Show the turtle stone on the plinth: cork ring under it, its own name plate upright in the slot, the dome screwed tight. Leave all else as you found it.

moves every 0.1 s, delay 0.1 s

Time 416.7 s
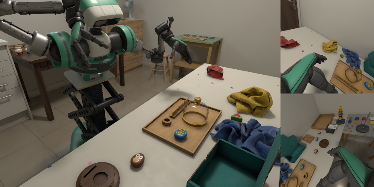C528 R459544408573567490456536418096t515488623i521606624m504606625r487607622l472604602e351512429 L555566476496564423402482490096t515512623i521394624m504394625r487393622l472396602e533590574

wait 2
Ri501500500r500489501l500498501
Ri502500500m501500500r500458494l502476507
Ri502500500m502500500r502437467l506446496
Rm502500500r503449447l507439468
Rr502476456l505461455
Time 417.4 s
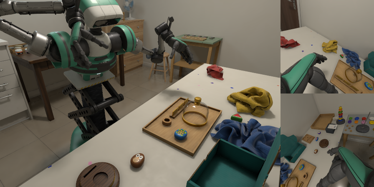C528 R459544408573567490456536418096t515488623i523605624m505606625r488550603l476563606e351512429 L554566476496564423402482490096t515512623i521394624m504394625r487393622l472396602e533590574

Rr501496479l501489465
Rl500501483
Rr500500498
Rr500501496l501500497
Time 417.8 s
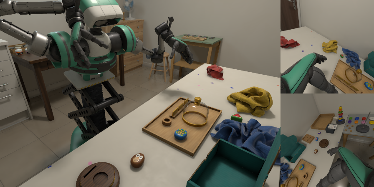C528 R459544408573567490456536418096t515488623i523606624m506606625r490539570l478539562e351512429 L554566476496564423402482490096t515512623i521394624m504394625r487393622l472396602e533590574

R501500501503500498500
R503501502507500495500r500500498e497506497
R505502502512500491500r500500499e495510495
R508500504517500487500e493515493
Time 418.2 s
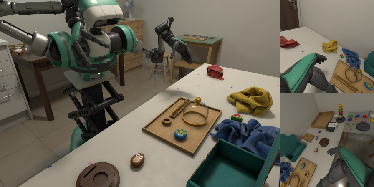C528 R460545409576564495458544421096t515488623i523606624m506606625r490540567l479539560e350514428 L555566476496564423402482490096t515512623i521394624m504394625r487393622l472396602e533590574

R510498506522500484500e492519491
R513495506527500480500e491524489
R516490506532501477500e490529486
R517484505536501474500e493533484
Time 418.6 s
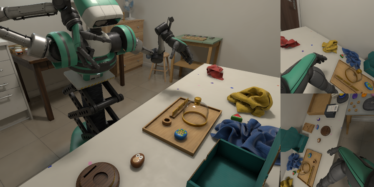C528 R466542412591541513473577443096t515488623i523606624m506606625r490540566l479539560e347523423 L555566476496564423402482490096t515512623i521394624m504394625r487393622l472396602e533590574

R518478503541502471500e495538483
R518471498546503469500e498542482
R517466490550503468500e503546480
R515463479554504467500e507549480
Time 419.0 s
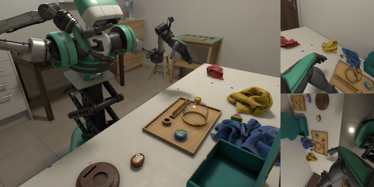C528 R474530412598488517512599501096t515488623i523606624m506606625r490540566l479539560e346540416 L554566476496564423402482490096t515512623i521394624m504394625r487393622l472396602e533590573

R514465468558504468500e513550478
R516472458563504471500e522551478
R520485449568504475500e527549480
R526496448573503480500e534542481
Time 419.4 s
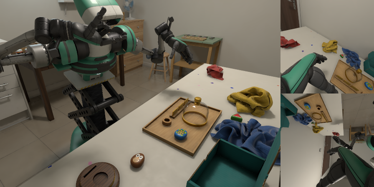C528 R479515395582447478552550570096t515488623i523606624m506606625r490540566l479539560e353561407 L554566476496564423402482490096t515512623i521394624m504394625r487393622l472396602e533590574

R531504457574499487500
R532504473569495491500
R532501486563493493500
R534500492562493494500e534497486
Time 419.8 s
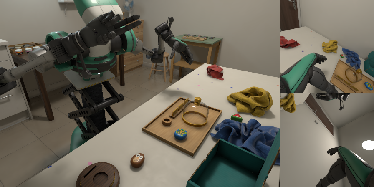C528 R491518377575480437552457574096t515488623i523606624m506606625r490540566l479539560e368569400 L555566476496564423402482490096t515512623i521394624m504394625r487393622l472396602e533590574

R541502491565494494500e543494485
R549505491565496494500e554494486
R556511497561498497500e561493490
R558514509555499502500e562489495
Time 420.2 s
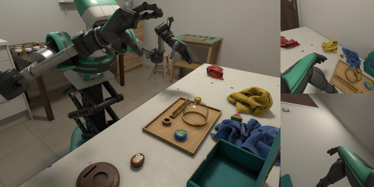C528 R510522373580530448541410511096t515488623i523606624m506606625r490540566l479539560e389566394 L554566476496564423402482490096t515512623i521394624m504394625r487393622l472396602e533590573

R556516524549499506500e561484500
R551520536544500510500e557480504
R545524543539502515500e553477509
R535532542531504520500e547476512
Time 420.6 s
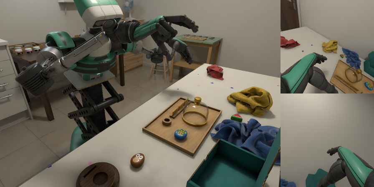C528 R533532385575564483550429451096t515488623i523606624m506606625r490540566l479539560e414558395 L555566476496564423402482490096t515512623i521394624m504394625r487393622l472396602e533590573

R521539535521506524500e538478513
R507545523513507527500e529483512
R497545513507506528500e521485510
R490542507503505527500e515488508
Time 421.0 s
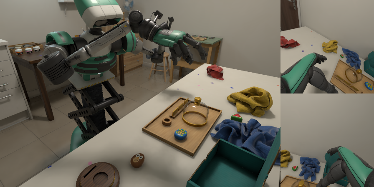C528 R540550399546589500563467430096t515488623i523606624m506606625r490540566l479539560e427551400 L555566476496564423402482490096t515512623i521394624m504394625r487393622l472396602e532590574

R486537504501505525500e512491507
R484529503500504522500e511492507
R485522502500502519500e509494506
R487516501500502514500e506495504
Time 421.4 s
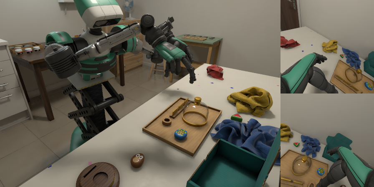C528 R533566401513599500566491425096t515488623i523606624m506606625r490540566l479539560e431548403 L555566476496564423402482490096t515512623i521394624m504394625r487393622l472396602e532589574

R491511501500501510500
R495505500500501506500
hold
R499500501
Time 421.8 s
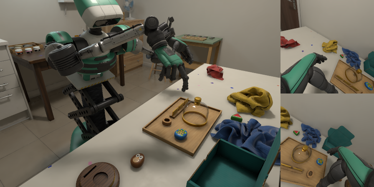C528 R529570401500600500565500424096t515488623i523606624m506606625r490540566l479539560e433547404 L555566476496564423402482490096t515512623i521394624m504394625r487393622l472396602e532590574

hold
hold
R500510500t500502501i500495501m500498500
R500522500t500507501i500489501m500492500
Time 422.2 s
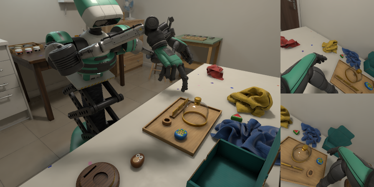C528 R529570401500600500565500424096t515488623i523605624m506606625r490540566l479539560e432548403 L555566476496564423402482490096t515512623i521394624m504394625r487393622l472396602e532590574

R500536499t500511501i501486501m500488500
R500546499t500512501i501488500m500488500
R500551500499499500500t500512500i500490500m500488500e494521496
R499549500t500511500i500496500m500490500
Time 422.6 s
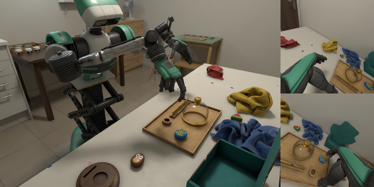C528 R529587401500600500565500424076t515500625i524589626m506593625r490540566l479539560e430556402 L555566476496564423402482490096t515512623i521394624m504394625r487393622l472396602e532590574

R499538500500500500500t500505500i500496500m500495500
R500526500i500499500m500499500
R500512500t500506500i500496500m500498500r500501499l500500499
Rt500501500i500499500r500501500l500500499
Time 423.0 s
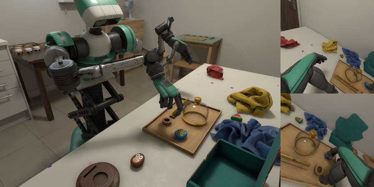C528 R529601401500600500566500425063t515507625i524585626m506586625r490540566l479539560e429562401 L555566476496564423402482490096t515512623i521394624m504394625r487393622l472396602e532590574

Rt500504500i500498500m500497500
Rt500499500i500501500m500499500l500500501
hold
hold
